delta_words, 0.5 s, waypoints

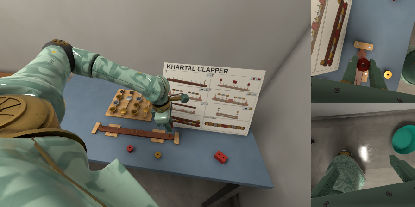R 353 637 -424, -1 100 -1, 1 -1 -100, 110. L 59 485 341, 29 96 -4, -15 1 -99, 24. Base. Head 43 46. Camera 1401, 0 72 70, 100 0 0

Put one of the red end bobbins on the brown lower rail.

R right 0 tipaway 0 L right 1 down 25 ccw 1 close 24 E500500
